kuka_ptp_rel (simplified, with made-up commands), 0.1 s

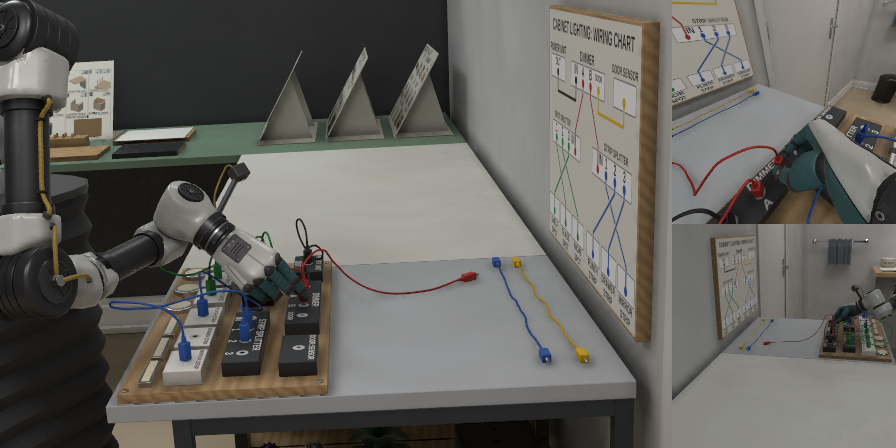R joints -25 11 118 -45 -89 143, 259 -429 881, 55 -39 -74, -55 -83 3, 0, tips 16 38 124, 16 60 126, 7 45 64, -10 43 57, -22 42 51. Torso joints 397. Base. Camera -940 -1238 1363, 82 51 -25, 51 -86 -6

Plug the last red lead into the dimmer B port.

; hold
